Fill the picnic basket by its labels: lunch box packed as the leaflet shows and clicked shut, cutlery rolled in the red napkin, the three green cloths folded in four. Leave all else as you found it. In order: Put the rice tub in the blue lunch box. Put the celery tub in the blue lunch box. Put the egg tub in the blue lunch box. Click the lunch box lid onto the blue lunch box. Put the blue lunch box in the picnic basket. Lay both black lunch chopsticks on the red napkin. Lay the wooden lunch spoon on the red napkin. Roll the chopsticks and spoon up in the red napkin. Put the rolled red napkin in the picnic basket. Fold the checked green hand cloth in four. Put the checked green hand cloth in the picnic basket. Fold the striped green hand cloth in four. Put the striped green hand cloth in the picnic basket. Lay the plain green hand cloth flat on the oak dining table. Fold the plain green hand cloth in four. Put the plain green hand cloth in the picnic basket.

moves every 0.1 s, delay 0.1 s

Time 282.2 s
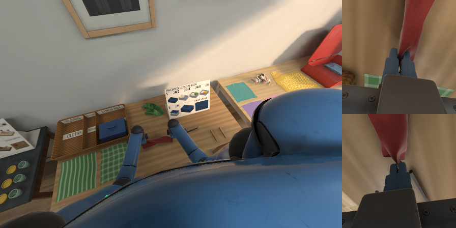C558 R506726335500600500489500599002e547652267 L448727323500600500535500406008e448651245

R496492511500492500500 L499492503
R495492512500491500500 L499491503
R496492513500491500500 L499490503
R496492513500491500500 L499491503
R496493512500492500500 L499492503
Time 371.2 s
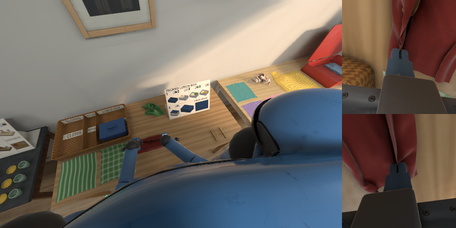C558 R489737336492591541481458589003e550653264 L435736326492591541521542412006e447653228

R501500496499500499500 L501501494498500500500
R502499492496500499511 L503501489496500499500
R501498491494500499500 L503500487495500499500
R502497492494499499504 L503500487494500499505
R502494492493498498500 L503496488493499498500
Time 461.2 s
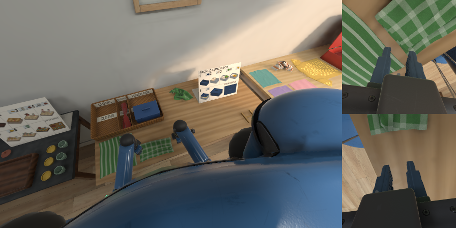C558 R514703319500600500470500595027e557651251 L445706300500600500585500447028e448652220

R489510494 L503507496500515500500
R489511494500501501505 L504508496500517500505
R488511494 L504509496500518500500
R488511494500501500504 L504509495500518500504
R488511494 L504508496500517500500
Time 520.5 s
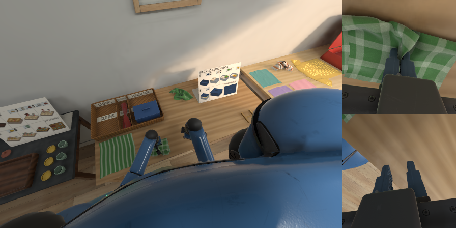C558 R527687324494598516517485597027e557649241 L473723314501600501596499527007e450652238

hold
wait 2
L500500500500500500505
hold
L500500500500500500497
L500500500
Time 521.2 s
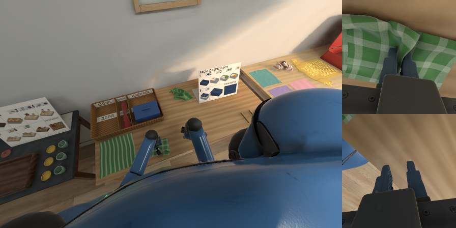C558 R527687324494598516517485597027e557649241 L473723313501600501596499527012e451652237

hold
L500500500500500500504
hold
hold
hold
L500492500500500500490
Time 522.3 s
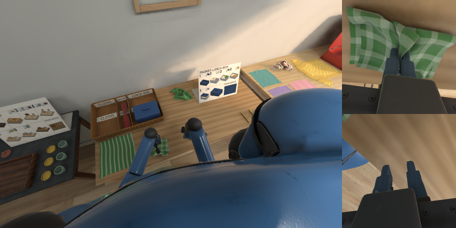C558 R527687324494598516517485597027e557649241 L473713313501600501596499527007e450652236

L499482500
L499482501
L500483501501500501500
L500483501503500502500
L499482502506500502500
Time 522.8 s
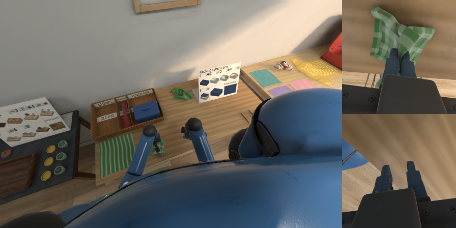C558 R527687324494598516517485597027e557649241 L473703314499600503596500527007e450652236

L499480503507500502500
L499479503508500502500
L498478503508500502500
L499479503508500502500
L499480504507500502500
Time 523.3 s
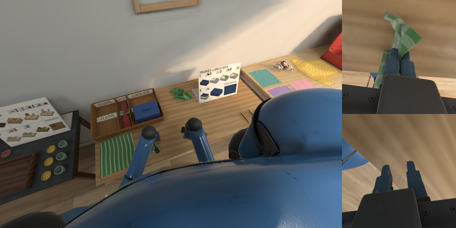C558 R527687324494598516517485597027e557649241 L472692315496598518596500526007e449652231

L499482503506500502500
L499485502505500502500
L499491501
L500497500
hold
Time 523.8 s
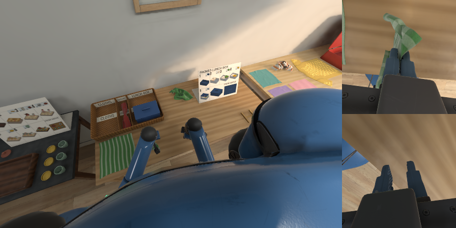C558 R527687324494598516517485597027e557649241 L472685316493597525596500526007e449652230

hold
hold
hold
hold
hold
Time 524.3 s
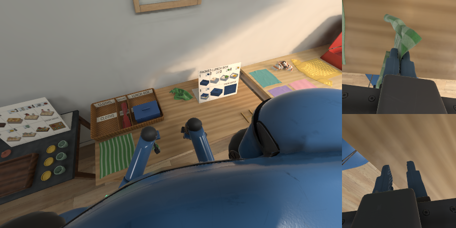C558 R527687324494598516517485597027e557649241 L472685316493597525596500526007e449652231

hold
hold
hold
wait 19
L493497502501506503500
L486494504501512506500
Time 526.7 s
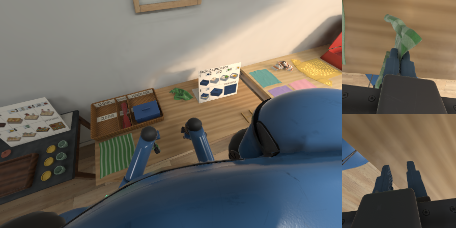C558 R527687324494598516517485597027e557649241 L472685317493597525597501525007e449652230

L484493505500514508500
L484494505500514508500
L485494505501514508500
L485493505501515508500
L485493505501515508500
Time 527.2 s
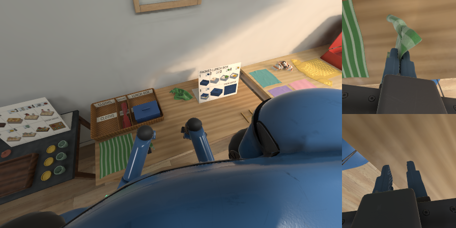C558 R527687324494598516517485597027e557649241 L464682319487595529599513501007e449652230

L484494505501514508500
L484493505501514508500
L485493506501514508500
L485493506500514508500
L485493505500514508500
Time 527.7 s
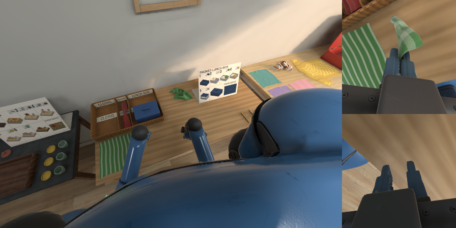C558 R527687324494598516517485597027e557649241 L454678322481592535591530471007e448653229

L486493505501514507500
L485493505501515507500
L485493505501514508500
L485494506501514508500
L485494506501514508500
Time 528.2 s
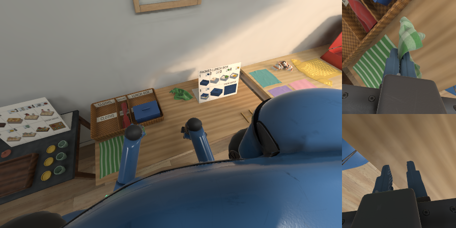C558 R527687324494598516517485597027e557649241 L447674325479589541577541451006e448653228

L485493505501514508500
L486493505501514508500
L486493505500514508500
L485493505500515508500
L485493506501515507500
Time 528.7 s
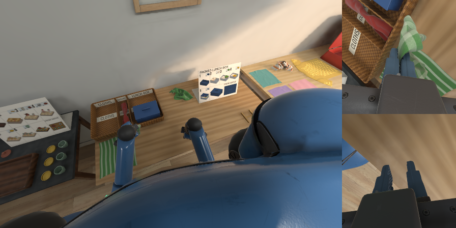C558 R527687324494598516517485597027e557649241 L438671328478585548553551433007e447653227

L486493506501514507500
L487493505501513507500
L492496503501508505500
hold
hold
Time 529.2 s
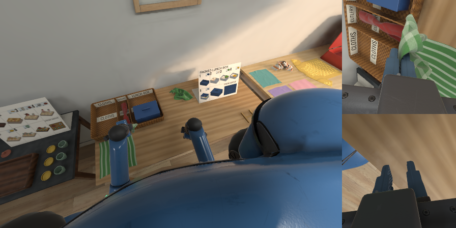C558 R527687324494598516517485597027e557649241 L431668331480582554529558424007e448653226

hold
hold
hold
hold
hold
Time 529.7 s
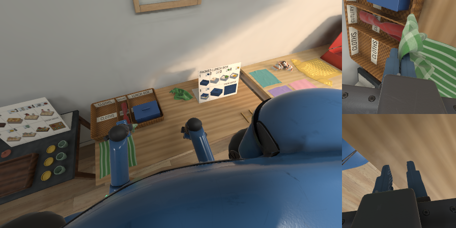C558 R527687324494598516517485597027e557649241 L431668331480582554529558424007e448653226

hold
hold
B500504500
B500514500
L499500500 B501526499
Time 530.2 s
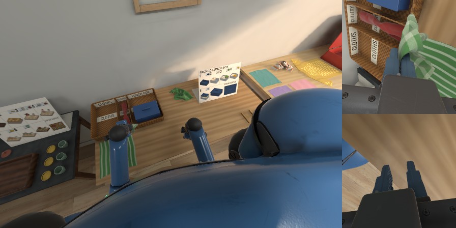C558 R527688324494598516517485597027e556649241 L431668331480582554529558424007e447653226

B502536499
B502544499
B501549499
B501551499
B502550499
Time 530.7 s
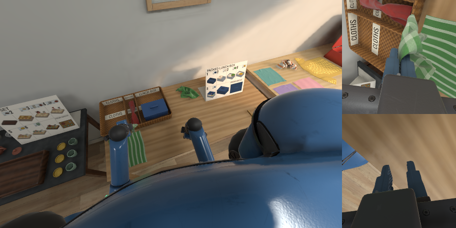C558 R528687324494598516517485597027e555649240 L432668331480582554529558424007e445653225

B502545498
B501538499
B501529499
B501517499
hold
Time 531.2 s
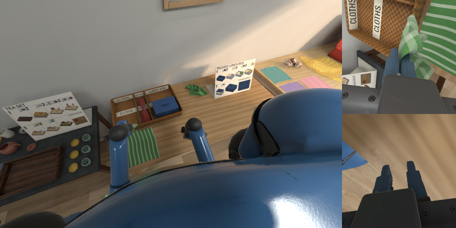C558 R528687324494598516516485597027e558649242 L432668331480582554529558424007e449653227

hold
hold
hold
hold
hold
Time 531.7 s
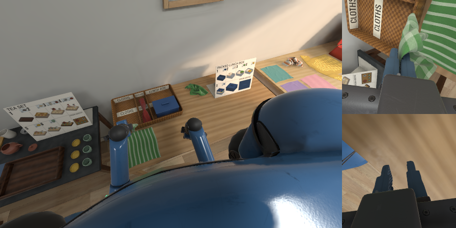C559 R527688324493598516517485597027e555649241 L431668331480582554529558424007e446653226

hold
hold
hold
hold
hold
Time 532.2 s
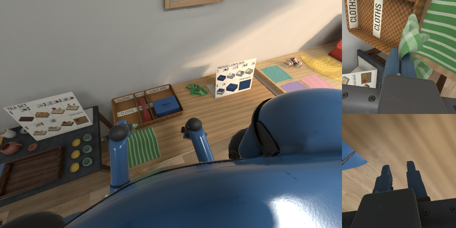C558 R527688324494598516517485597027e557649241 L431668331480582554529558424007e447653226

hold
R499500500
R500503500e500503500 L500499500e500504502
R501508500e500508500 Le500508504
R501512500e500512500 Le500512507
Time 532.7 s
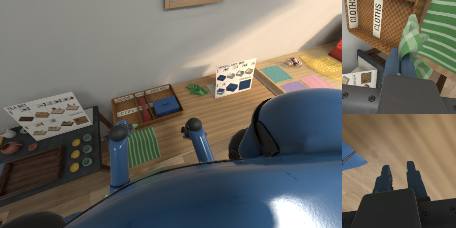C558 R527688324494598516517485597027e557649241 L432667331480582554529558424007e448653227

R500514500e500515500 Le500515509
R499516500e500518500 Le499517510
R500517500e500518500 Le499518511
R500516500e500517500 Le499517511
R500515500e500516500 Le499515510
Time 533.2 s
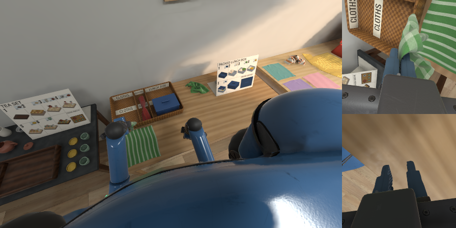C558 R527688324494598516517485597027e557649241 L432659331480582554529558424007e447652231

R500512500e500513500 Le500512509
R500508500e500509500 L500501500
R500504500
hold
L500499500
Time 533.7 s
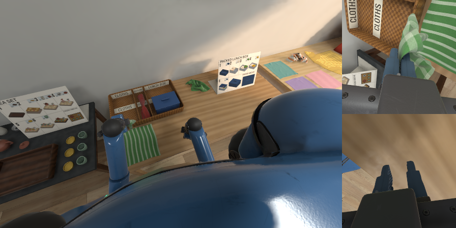C558 R527687324494598516517485597027e557649241 L431653331480582554529558424007e447652235

hold
hold
hold
hold
hold
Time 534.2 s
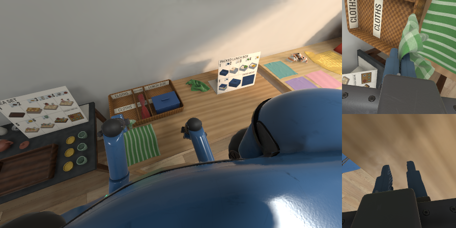C558 R527688324494598516517485597027e557649241 L431653331480582554529558424007e447652235

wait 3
R493498499499497505503
R485497498498494510505
R483496497497493512500
R483496497497493512506
R484495498498493512500
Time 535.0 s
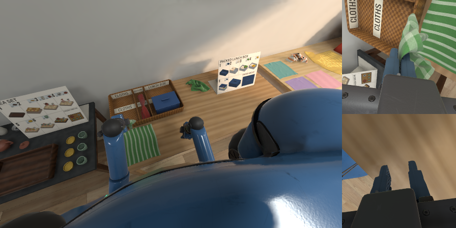C558 R521686323478597512510490599033e555649242 L431653331480582554529558424007e447652235

R484495498498493512500
R483495497497493512500
R483495497497493512503
R484495497497493511500
R484495497497493511500
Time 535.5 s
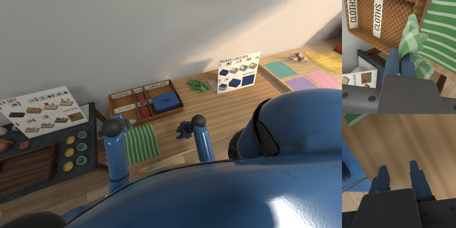C558 R512684322456590502498496600036e553650244 L431653331480582554529558424007e447652235

R484495497497493512500
R485495497497493512503
R485494497497493512500
R484494497497493512500
R484494497498494512500
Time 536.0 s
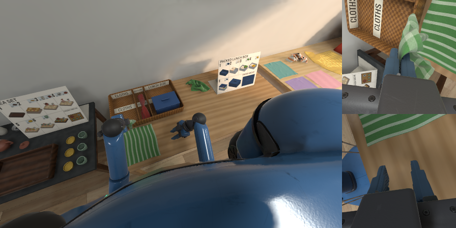C558 R503681320438578490485500599039e551651247 L431653331480582554529558424007e447652235

R485494496498494512504
R485494496497493512500
R486495497497493511500
R492497499499496506500
R497498500500499502500
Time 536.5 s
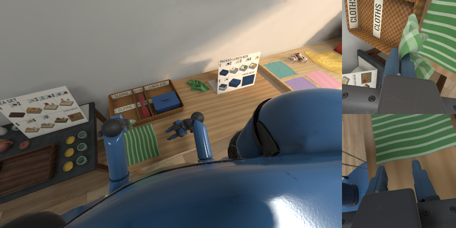C558 R495678318425562479473500596043e550652252 L431653331480582554529558424007e447652235

hold
R500500499
hold
hold
hold
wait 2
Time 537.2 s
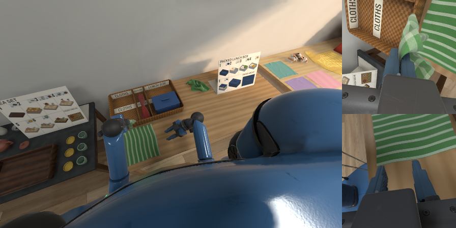C558 R495678318424562479472500596043e550652252 L431653331480582554529558424007e447652235

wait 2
R500497498499498501494
R500495495499497501484
R500493493500496501500
R500492491500495502485
R500491490499494502500
